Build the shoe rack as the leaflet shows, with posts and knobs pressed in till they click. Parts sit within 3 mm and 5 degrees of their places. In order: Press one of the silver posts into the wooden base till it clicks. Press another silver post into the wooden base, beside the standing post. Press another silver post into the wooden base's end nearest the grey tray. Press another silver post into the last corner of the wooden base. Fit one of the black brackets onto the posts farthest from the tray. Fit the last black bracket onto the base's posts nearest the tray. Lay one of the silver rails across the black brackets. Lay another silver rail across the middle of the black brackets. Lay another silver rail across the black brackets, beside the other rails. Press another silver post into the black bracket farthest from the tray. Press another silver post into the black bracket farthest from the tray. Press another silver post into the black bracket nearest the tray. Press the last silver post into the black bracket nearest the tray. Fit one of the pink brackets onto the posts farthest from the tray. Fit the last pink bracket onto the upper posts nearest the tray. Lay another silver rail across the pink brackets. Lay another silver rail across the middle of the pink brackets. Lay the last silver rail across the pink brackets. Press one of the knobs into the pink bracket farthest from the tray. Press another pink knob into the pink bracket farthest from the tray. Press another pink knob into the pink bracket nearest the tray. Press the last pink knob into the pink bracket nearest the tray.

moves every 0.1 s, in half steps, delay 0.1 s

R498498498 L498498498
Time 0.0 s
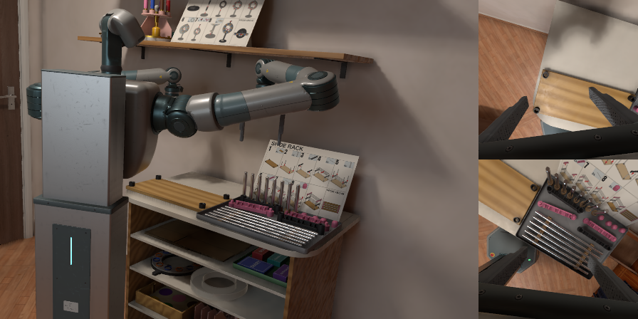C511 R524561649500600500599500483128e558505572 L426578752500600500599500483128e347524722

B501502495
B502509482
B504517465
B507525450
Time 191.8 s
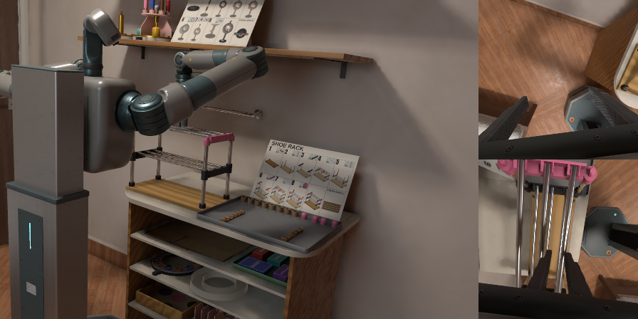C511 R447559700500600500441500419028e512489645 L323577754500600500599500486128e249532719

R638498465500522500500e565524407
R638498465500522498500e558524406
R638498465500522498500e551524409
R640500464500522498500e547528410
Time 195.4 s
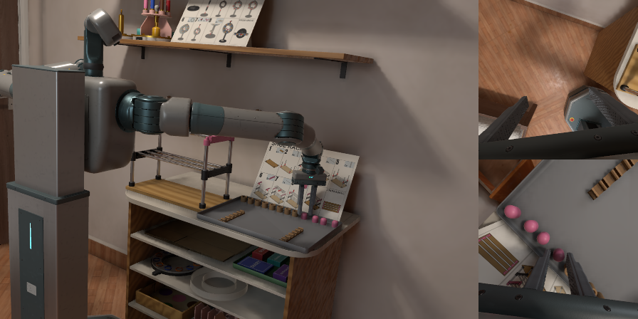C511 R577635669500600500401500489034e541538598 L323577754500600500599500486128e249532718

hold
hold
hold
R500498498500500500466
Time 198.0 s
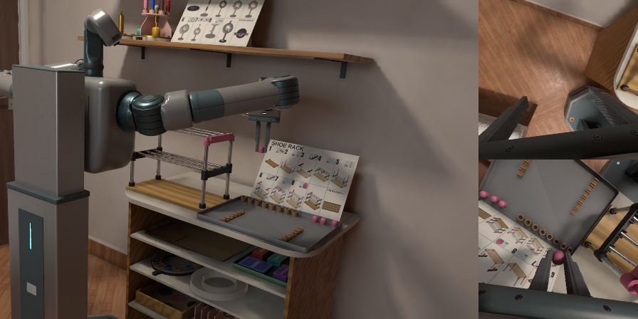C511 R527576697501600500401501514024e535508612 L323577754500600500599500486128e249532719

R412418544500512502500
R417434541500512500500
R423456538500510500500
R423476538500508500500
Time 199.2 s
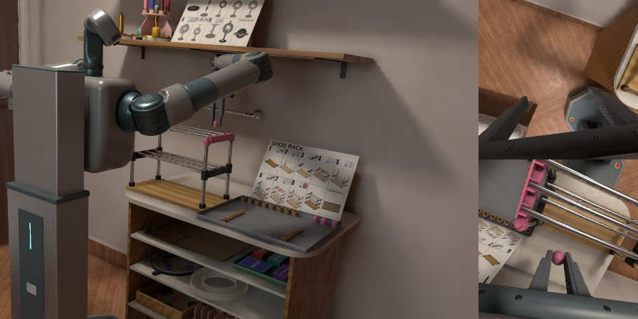C511 R476559724500600500406501534024e513492647 L323577754500600500599500486128e249532718

R372500564500514502500
R373500566500512500500
R373498566502512500500
R372498564502514500500e387496578
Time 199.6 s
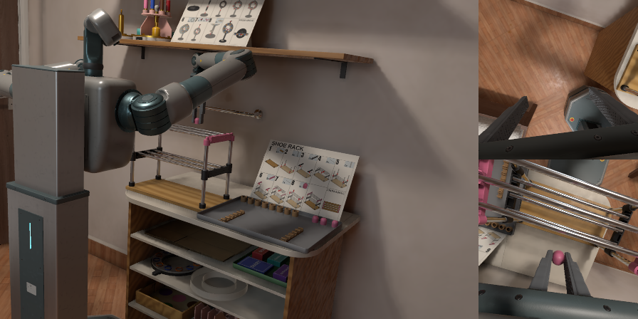C511 R458560734500600499409500541024e498491662 L323577754500600500599500486128e249532719

R372498564502514502500
R374498564502514502500
R375498566502514500500
R378498563502514500500
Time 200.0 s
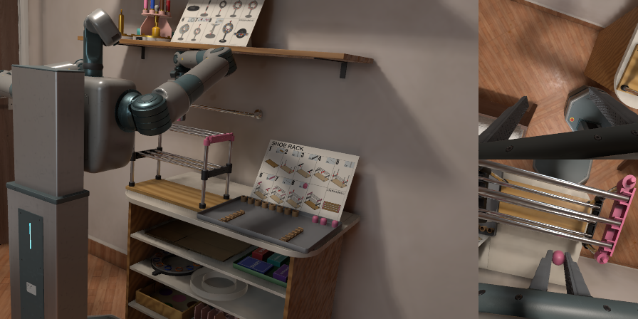C511 R434560747500600499413500548024e479491675 L323577754500600500599500486128e249532719

R397498552502510500500
R421498538502508500500
R453498521
hold
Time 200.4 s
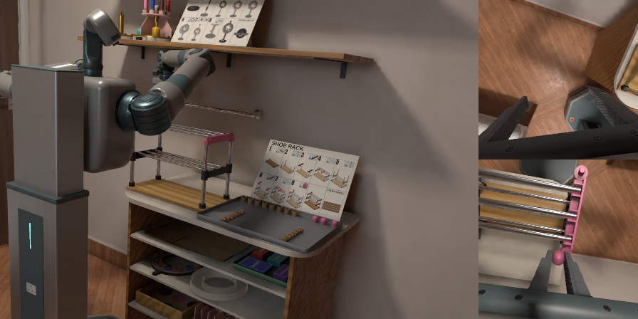C511 R416560757500600499416501554024e460494684 L323578755500600500599500486128e249532719

hold
hold
hold
hold
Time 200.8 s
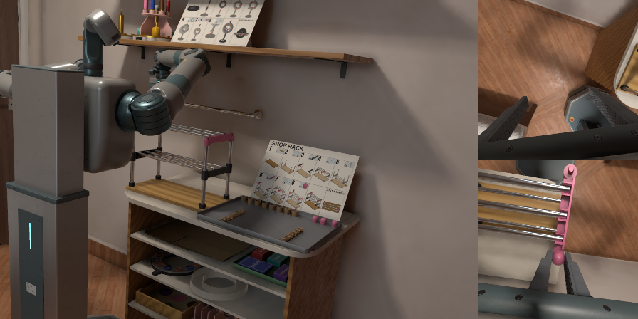C511 R413560758500600500416500555024e457494685 L323577754500600500599500486128e249532719

hold
hold
R503498495
hold
hold
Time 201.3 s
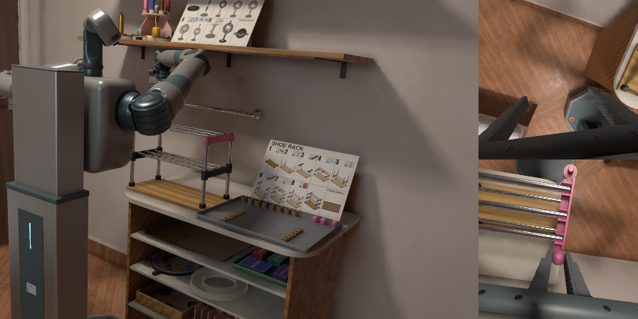C511 R413560758500600500416500555024e457494685 L323577754500600500599500486128e249532719

hold
hold
R501518496
R501538496
R501552496
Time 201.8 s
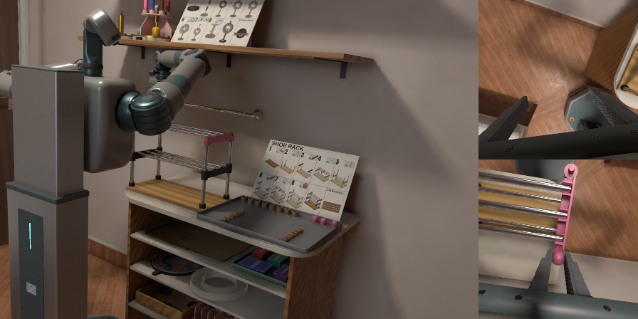C511 R413561758500600500416500555024e457495685 L323577754500600500599500486128e249532719

R502550498
R501534496
R499530496500500500500
R500516498
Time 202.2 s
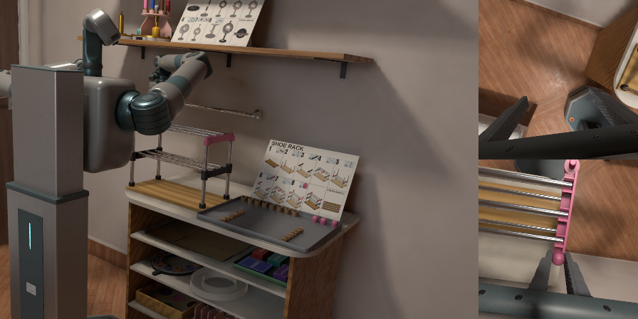C511 R414565758500600501417500555024e459497685 L323577754500600500599500486128e249532719

R500502498
R500492498
R499484496
hold
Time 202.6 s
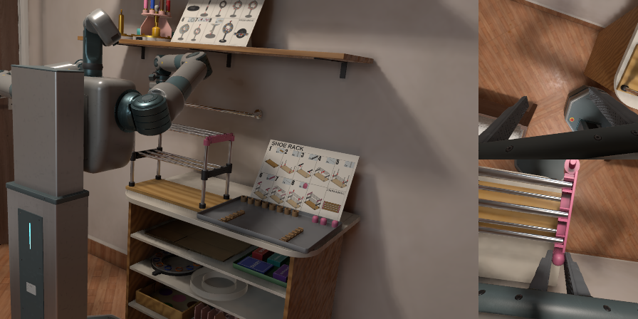C511 R414565759500600500417500555024e458497685 L323578755500600500599500486128e250532719

R501484494
hold
hold
hold
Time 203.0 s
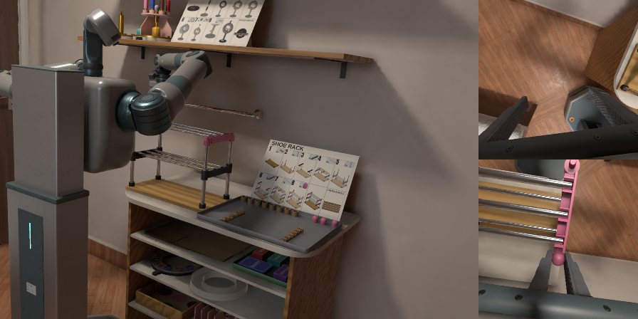C511 R414564758500600500417500555024e458496685 L323577754500600500599500486128e249532719

hold
R499506496
R499516496500500500513
R501516496
hold
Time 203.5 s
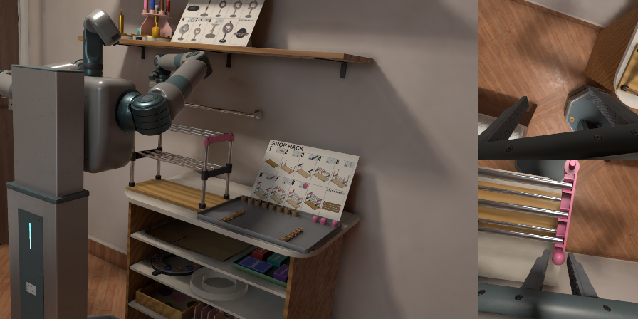C511 R413565758500600500417500555037e458497685 L323577754500600500599500486128e249532719

hold
R499496496
R497478492
R492460485
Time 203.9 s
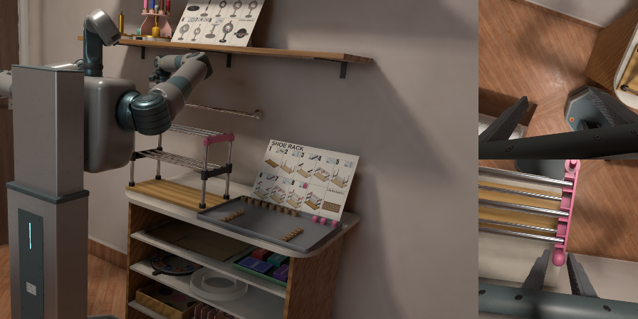C511 R414566758500600500417500555037e459497685 L323577754500600500599500486128e249532719

R480460465
R469470446
R471482444
R486486451500498500509
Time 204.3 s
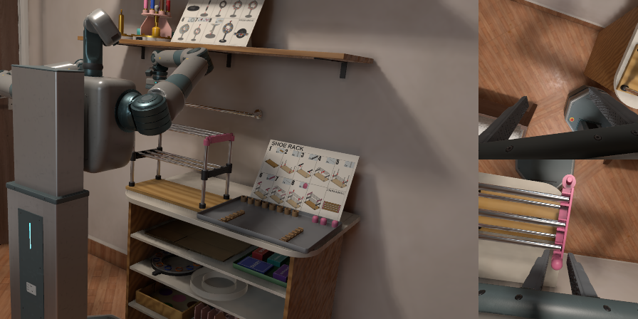C511 R410560753500600500417500555037e459493683 L323577754500600500599500486128e249532719

R524490458498492500500
R562494454498484500500
R597496449498478502500
R618498441500474502500
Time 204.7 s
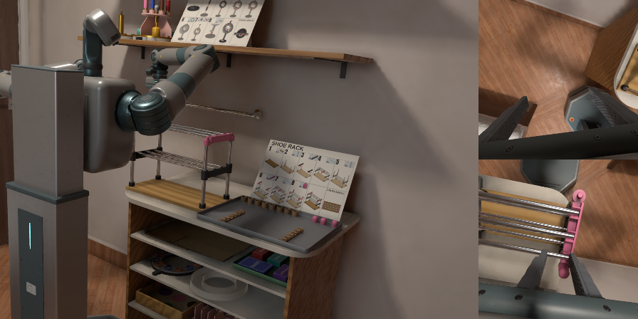C511 R414559746501600500414501550046e466490680 L323578754500600500599500486128e249532719

R626498436500472500500e615498442
R627498434500472500500e610498437
R627498434498472500500
R628498436498472500500
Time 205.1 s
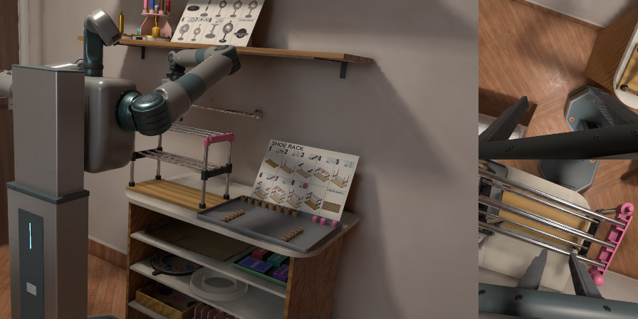C511 R435559736500600501407500536046e485489670 L323577754500600500599500486128e249532719

R630498436498472500500
R630498436500470500500
R630498436500470500500
R628498436500470498500
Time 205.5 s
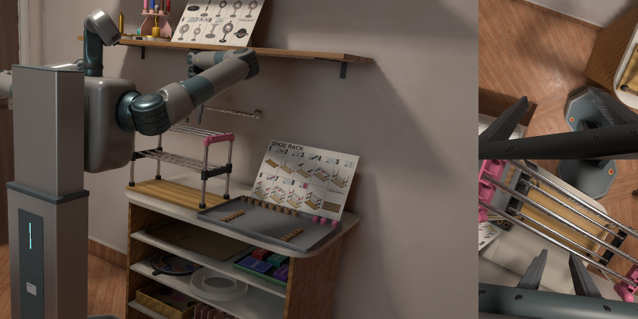C511 R456559726499600500402499520046e503491657 L323577754500600500599500486128e249532719

R628500436498472498500
R628500436498472498500e570520416
R630500436500472500500e566522413
R630498436500472500500e561522412
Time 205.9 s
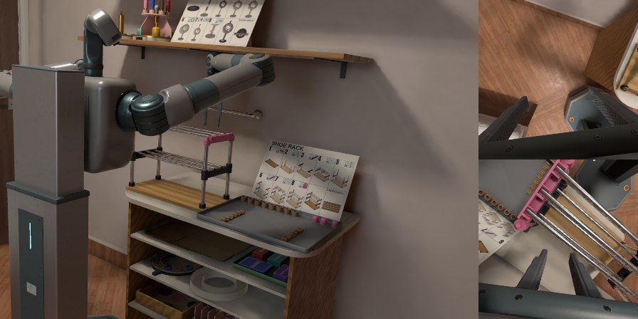C511 R477559716500600500400500504046e517494643 L323577754500600500599500486128e249532718

R628498436500472500500e556526415
R628498436500470500500e550528417
R628502436500470498500e546530416
R628510436500472498500e540532421
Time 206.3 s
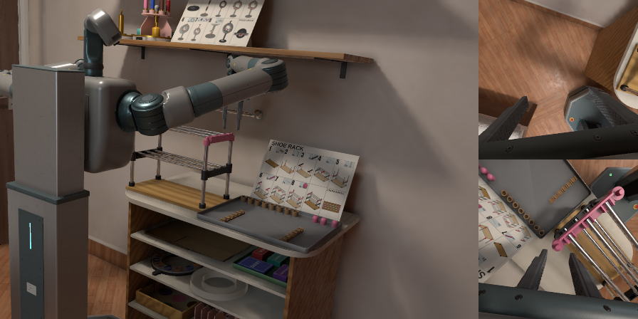C511 R498559706499600500401499487046e527498627 L323577754500600500599500486128e249532718

R622528439500472498500
R617550442500472500500
R609570445500470500500
R605580447500470498500
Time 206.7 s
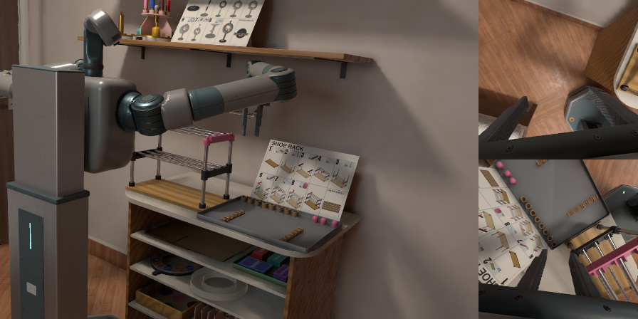C511 R518564696500600500404500471046e533504614 L323577754500600500599500486128e249532718

R602584450500472498500
R600586450500472498500e519548451
R599586448500472500500e517546451
R602586450500470500500e513544455
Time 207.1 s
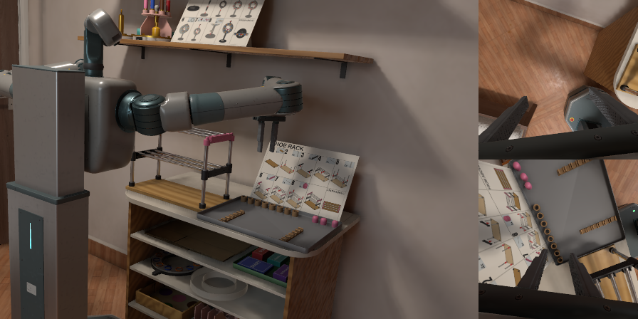C511 R535578688500600500410500455046e538514604 L323577754500600500599500486128e249532718

R601586448500472500500
R602588450500472498500
R600586450500472498500
R600586450500470498500
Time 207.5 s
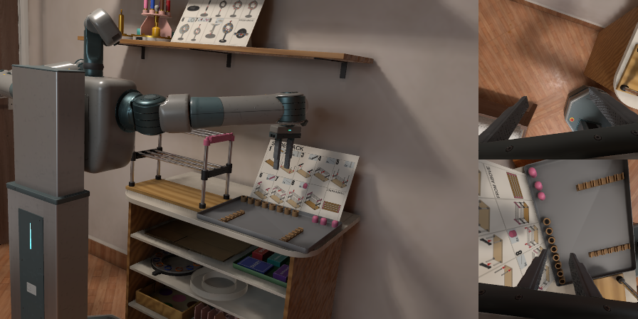C511 R552593680499600500419499441046e540521596 L323577754500600500599500486128e249532718

R600586450502470498500
R601586448502470498500
R601586448502472498500
R600586450500472498500
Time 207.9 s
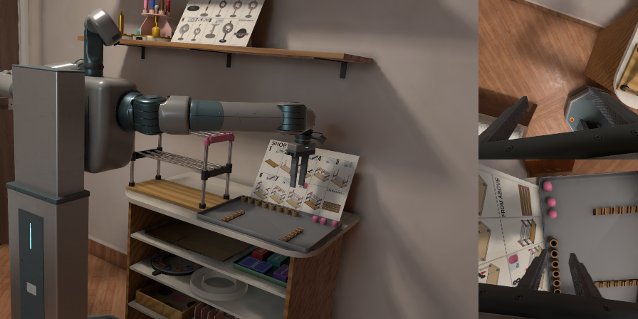C511 R569608672500600500430500428046e541529592 L323577754500600500599500486128e249532718

R596588453500472498500e500538514
R586588456500472498500e500536524
R564580468
R539568480
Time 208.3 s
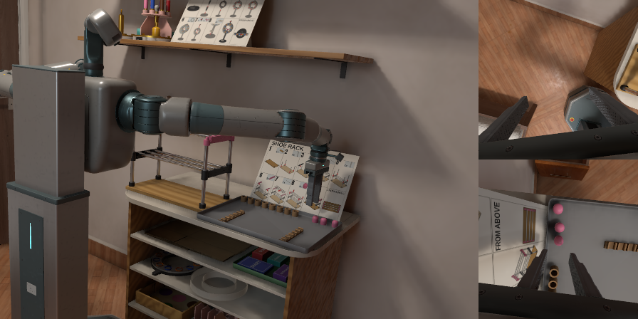C511 R584623664499600500442499418046e541535593 L323577754500600500599500486128e249532718

R517544491502496498500
hold
hold
R500498498500500500500
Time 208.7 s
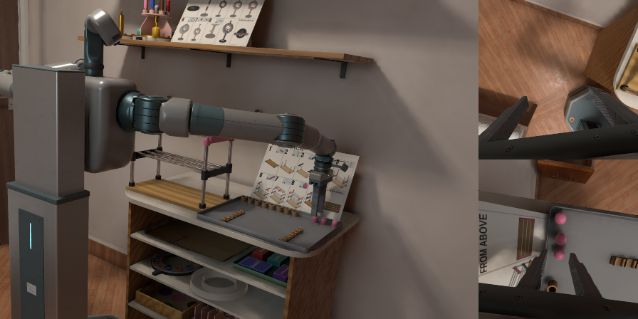C511 R588630663500600500445500417046e541539595 L323577754500600500599500486128e249532718

hold
hold
hold
R495512497500500500488
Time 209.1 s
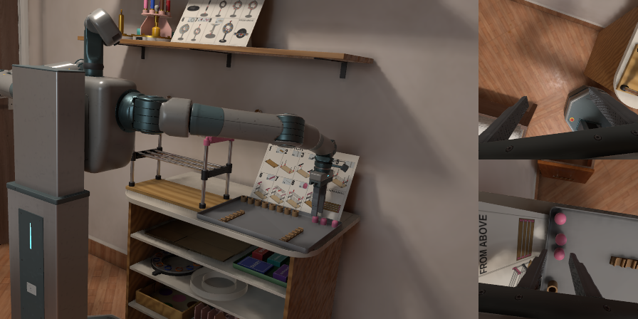C511 R588630663500600500445500417046e541539595 L323577754500600500599500486128e249532718

R495528495
R495540495
R497542496
R498530498
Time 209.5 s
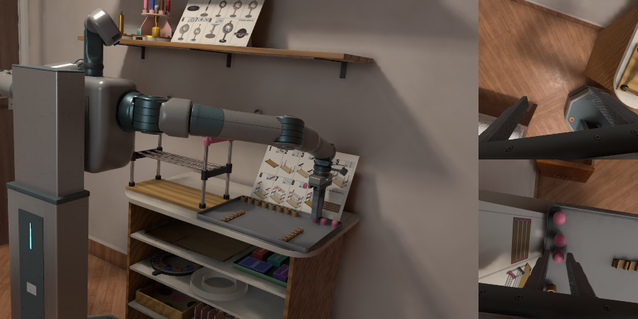C511 R587635662500600500445500417034e541541596 L323577754500600500599500486128e249532718

hold
hold
hold
R500498498500500500466
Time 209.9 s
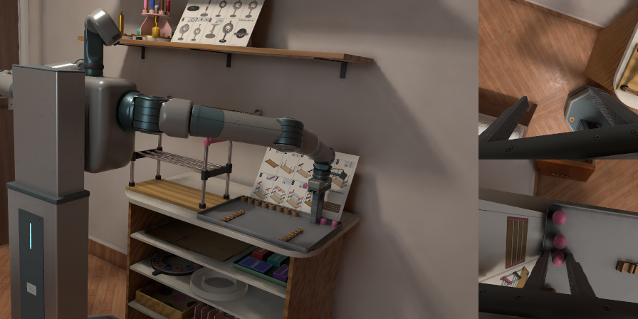C511 R587638662500600500445500417034e540543596 L323577754500600500599500486128e249532718

hold
hold
hold
R498492498
R496466499
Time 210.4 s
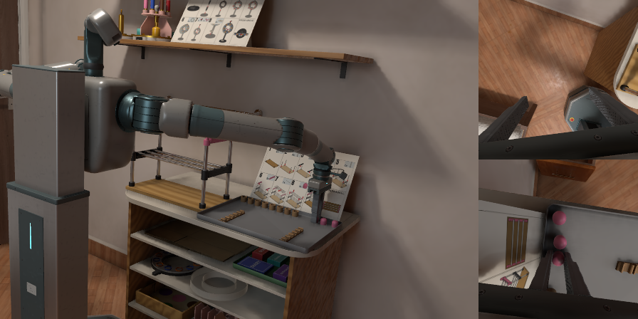C511 R587638662500600500445500417024e540543597 L323577754500600500599500486128e249532718

R490432502
R469406507500492500500
R442396515500486500500
R417398523500478500500
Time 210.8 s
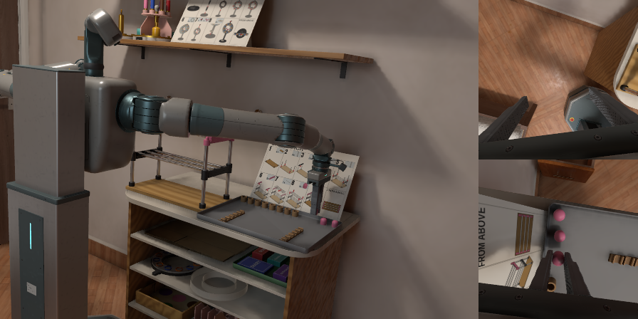C511 R585627663500600500446500416024e541539594 L323577754500600500599500486128e249532718

R401404527500476500500
R393410531500472502500e500460490
R391414531498472502500e497458496
R389414531498472502500 Le504498501
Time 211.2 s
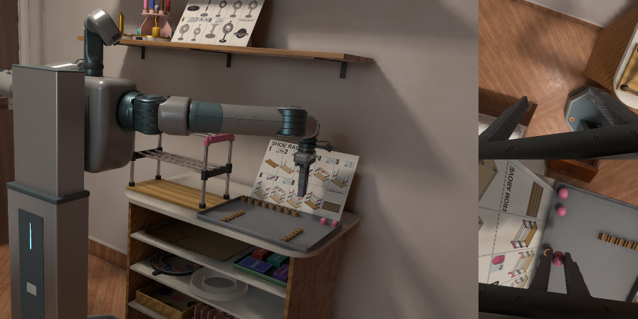C511 R569612668501600500459501409024e541532588 L323577754500600500599500486128e249532718

R389414529498472502500
R389412531500472502500
R389414531500472502500
R389414531500472502500
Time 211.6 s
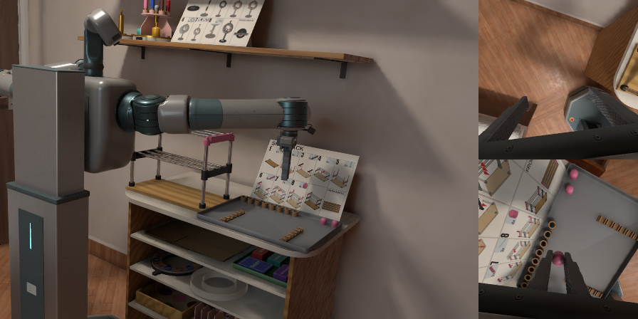C511 R551598673501600500474500403024e541525588 L323577754500600500599500486128e249532718

R389414531498472502500
R391414531498472502500
R391414531500472500500
R391414529500472500500
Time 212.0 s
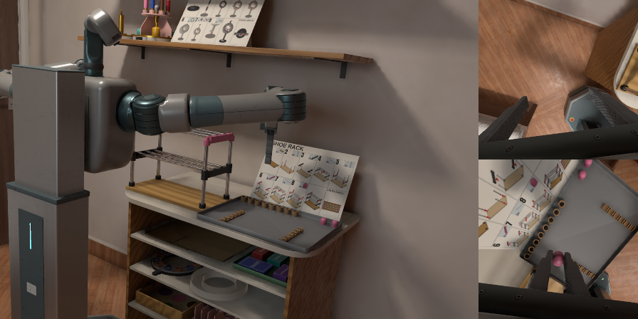C511 R533584679500600500490500401024e540519593 L323577754500600500599500486128e249532718

R389414529500472500500
R391414531500472502500
R393416529498472502500e479448562
R399424528500474502500e477450560
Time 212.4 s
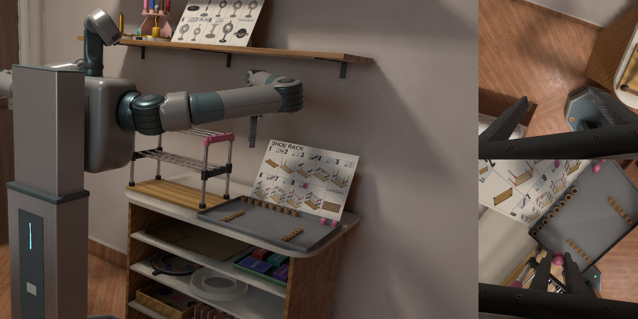C511 R515570684501600500506500400024e538512601 L323577754500600500599500486128e249532718

R409438524500476500500e476454556
R417458523500480500500
R420476522500482502500
R407490524500480502500
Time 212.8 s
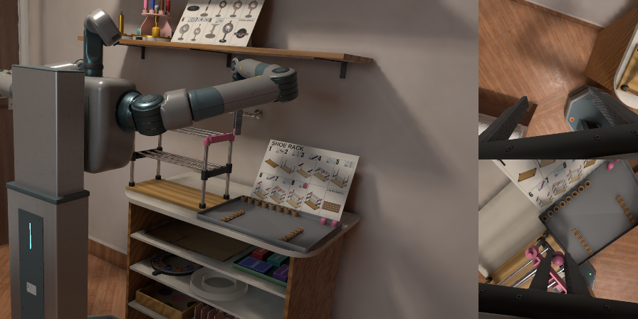C511 R502561689501600500518500402024e534504611 L323577754500600500599500486128e249532718

R389496531500478502500
R374498536500474500500e461476589
R366498539500472500500e452472596
R364498537500472500500
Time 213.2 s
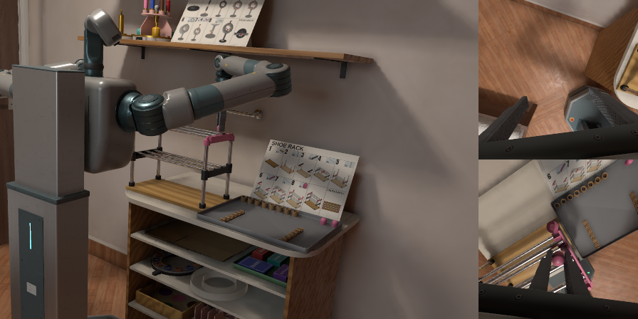C511 R482559695501600500532500405024e530501622 L323577754500600500599500486128e249532718

R364498537500472502500
R364500537500472502500
R366500537500472502500e429486602
R364498537500472502500e422484599
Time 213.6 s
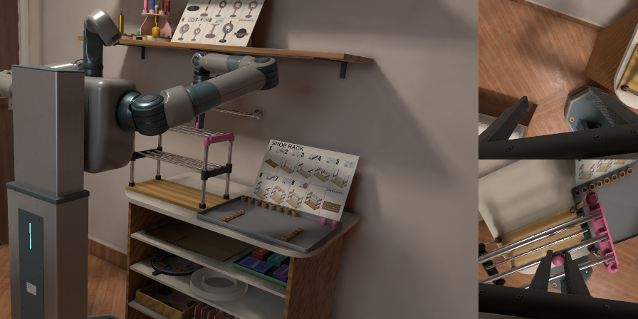C511 R460559702501600499547499412024e520497639 L323577754500600500599500486128e249532718

R366498537500472502500e416484596
R364498537502472502500
R366498539502472502500
R366498537502472502500
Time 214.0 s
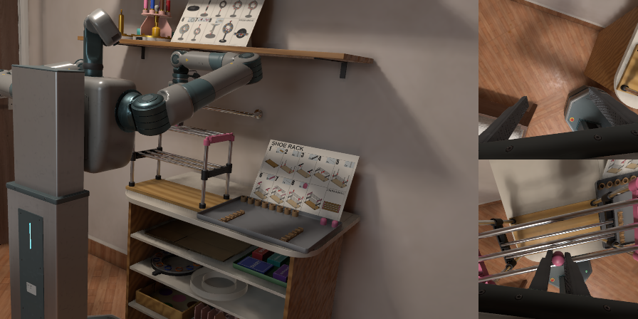C511 R437559708500600499560499420024e507494655 L323577754500600500599500486128e249532718

R366498537500472502500
R366498537500472502500e389496578
R364500537502472500500e384498572
R366500537502472500500e381500567
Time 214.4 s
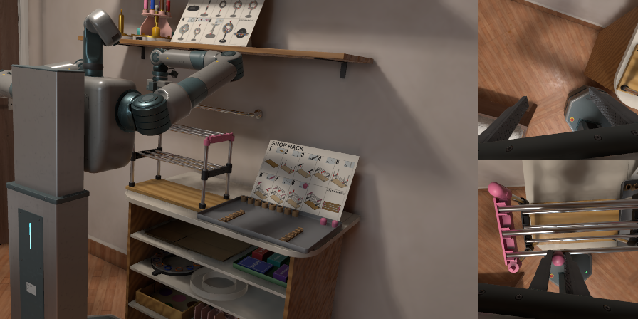C511 R415559715500600499572499431024e490494670 L323577754500600500599500486128e249532719

R372498536502474502500
R391498529502478502500
R418498521502484502500
R451498512502490502500
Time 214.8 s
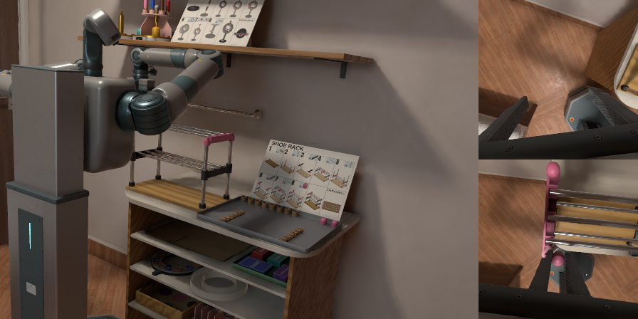C511 R394559721500600499581499442024e471494680 L323577754500600500599500486128e249532719

hold
R494498499
hold
hold
